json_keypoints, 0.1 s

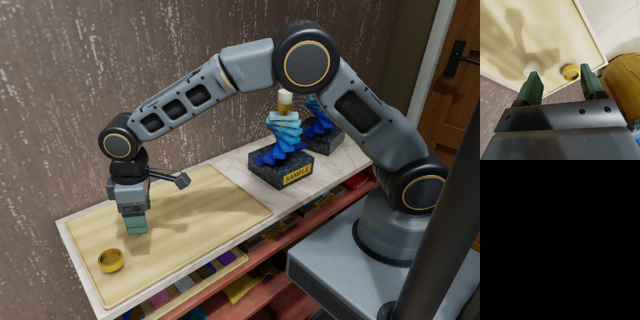R 410 408 126, 1 3 -100, -87 50 1, 65. Base. Camera -124 563 581, 66 -53 -53, -63 -78 -1
{"arm": {"points": [409.2, 404.6, 245.7, 446.9, 386.7, 125.4, 373.3, 429.3, 126.1]}, "base": [0.0, 0.0, 0.000]}

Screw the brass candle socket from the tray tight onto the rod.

{"arm": {"points": [420.8, 449.8, 226.2, 457.5, 430.4, 105.8, 384.2, 473.6, 106.6]}}
